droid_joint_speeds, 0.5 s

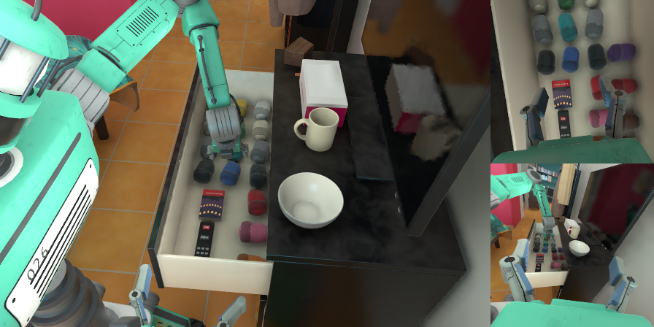R joints 143 59 42 136 53 -19 50, 377 -98 531, 18 98 -9, 98 -18 4, 116. L joints 136 61 17 136 -107 -76 -11, 317 463 198, -2 40 -92, 98 18 6, 82. Torso joints 173. Base. Camera 469 -336 1039, -9 67 -73, 99 16 3

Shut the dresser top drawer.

[-0.02, 0.00, 0.00, 0.00, 0.00, 0.00, -0.01, 0.00, 0.91, 0.85, -0.13, -0.20, 0.23, -0.53, -0.76, 0.29, 0.005, 0.000, 0.000, 0.000]
